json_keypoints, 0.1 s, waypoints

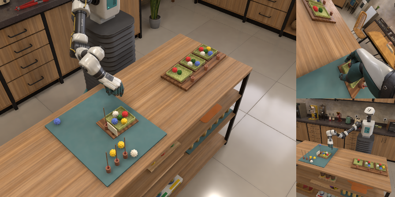R 587 -445 103, 0 0 -100, 83 55 0, 28, tips 15 17 125, 15 77 126, 7 44 74, -10 41 66, -22 39 59. Base. Camera 1411 -1082 1095, -48 52 -71, 73 68 0
{"arm": {"points": [586.8, -445.7, 222.7, 566.7, -458.4, 102.7, 606.3, -432.1, 102.7], "thumb": [14.8, 17.5, 124.8], "index": [15.0, 76.6, 125.9], "middle": [6.5, 43.5, 74.2], "ring": [-10.3, 40.7, 65.6], "little": [-21.8, 38.7, 59.4]}, "base": [0.0, 0.0, 0.000]}

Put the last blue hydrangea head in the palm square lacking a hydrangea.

{"arm": {"points": [558.0, -522.5, 218.5, 535.8, -531.9, 98.6, 579.6, -513.7, 98.5], "thumb": [15.2, 17.2, 124.8], "index": [15.1, 76.4, 125.9], "middle": [6.3, 43.7, 73.3], "ring": [-10.3, 40.6, 65.3], "little": [-21.4, 38.9, 58.8]}, "base": [-0.1, 0.1, 0.000]}
